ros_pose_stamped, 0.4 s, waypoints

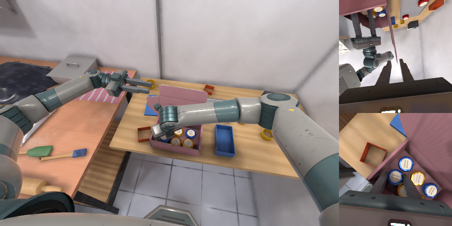R 504 109 33, 22 15 -96, 55 -83 0, 55. L 600 195 267, -6 -100 0, 100 -6 6, 30. Base. Head 10 51. Camera 131 16 705, 62 11 -78, 17 -98 0
right_pose: {position: {x: 0.5038, y: 0.1088, z: 0.0334}, orientation: {x: -0.948, y: -0.286, z: -0.130, w: 0.040}}
right_gripper: {position: 0.0550}
left_pose: {position: {x: 0.6000, y: 0.1953, z: 0.2674}, orientation: {x: 0.528, y: 0.471, z: -0.500, w: 0.500}}
left_gripper: {position: 0.0303}
base: {forward: 0.0000, left: 0.0000, turn_left: 0.000}
head: {pan: 0.175, tilt: 0.891}

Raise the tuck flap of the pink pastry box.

right_pose: {position: {x: 0.5039, y: 0.1092, z: 0.0277}, orientation: {x: -0.948, y: -0.286, z: -0.133, w: 0.039}}
right_gripper: {position: 0.0700}
left_pose: {position: {x: 0.6000, y: 0.1953, z: 0.2673}, orientation: {x: 0.528, y: 0.471, z: -0.500, w: 0.500}}
